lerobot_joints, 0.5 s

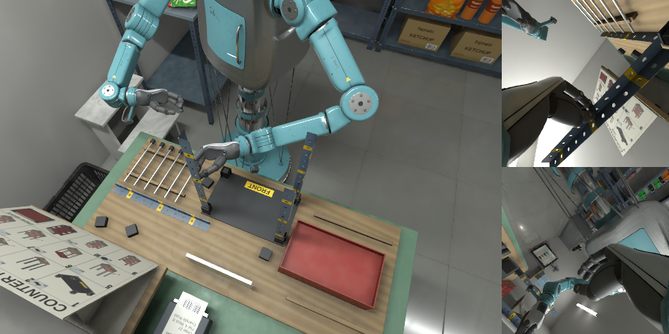R joints 53 8 -64 44 -45 99 -27, 391 51 1021, -11 99 8, -98 -10 -15, 16, tips 16 31 124, 24 62 125, 7 62 125. L joints 7 62 -40 110 -92 -34 47, 504 322 1070, 93 33 17, -33 94 1, 0, tips 16 -41 124, 25 -52 126, 7 -53 125. Torso joints 417. Base. Camera 668 713 1785, -34 -37 -86, -73 69 -1
{"right_j1.pos": 53.3, "right_j2.pos": 7.7, "right_j3.pos": -63.8, "right_j4.pos": 43.6, "right_j5.pos": -45.4, "right_j6.pos": 99.3, "right_j7.pos": -26.6, "right_grip.pos": 17, "right_thumb_x.pos": 15.5, "right_thumb_y.pos": 30.9, "right_thumb_z.pos": 124.0, "right_index_x.pos": 23.9, "right_index_y.pos": 62.2, "right_index_z.pos": 125.0, "right_middle_x.pos": 6.5, "right_middle_y.pos": 62.2, "right_middle_z.pos": 125.0, "left_j1.pos": 6.9, "left_j2.pos": 62.4, "left_j3.pos": -40.5, "left_j4.pos": 110.4, "left_j5.pos": -91.5, "left_j6.pos": -33.8, "left_j7.pos": 46.8, "left_grip.pos": 0, "left_thumb_x.pos": 16.2, "left_thumb_y.pos": -41.2, "left_thumb_z.pos": 124.4, "left_index_x.pos": 24.9, "left_index_y.pos": -52.2, "left_index_z.pos": 125.6, "left_middle_x.pos": 6.5, "left_middle_y.pos": -52.7, "left_middle_z.pos": 125.0, "t1.pos": 417.0, "forward.pos": 0.0, "left.pos": 0.0, "turn_left.pos": 0.0}

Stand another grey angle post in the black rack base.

{"right_j1.pos": 53.3, "right_j2.pos": 7.8, "right_j3.pos": -63.8, "right_j4.pos": 43.7, "right_j5.pos": -45.4, "right_j6.pos": 99.3, "right_j7.pos": -26.6, "right_grip.pos": 17, "right_thumb_x.pos": 15.6, "right_thumb_y.pos": 31.1, "right_thumb_z.pos": 124.0, "right_index_x.pos": 23.9, "right_index_y.pos": 61.4, "right_index_z.pos": 125.0, "right_middle_x.pos": 6.7, "right_middle_y.pos": 62.4, "right_middle_z.pos": 124.9, "left_j1.pos": 7.2, "left_j2.pos": 61.7, "left_j3.pos": -41.4, "left_j4.pos": 108.8, "left_j5.pos": -94.1, "left_j6.pos": -34.0, "left_j7.pos": 49.0, "left_grip.pos": 0, "left_thumb_x.pos": 19.3, "left_thumb_y.pos": -64.0, "left_thumb_z.pos": 114.2, "left_index_x.pos": 20.7, "left_index_y.pos": -39.4, "left_index_z.pos": 120.0, "left_middle_x.pos": 5.4, "left_middle_y.pos": -42.9, "left_middle_z.pos": 119.8, "t1.pos": 417.1, "forward.pos": -0.1, "left.pos": 0.3, "turn_left.pos": 0.0}
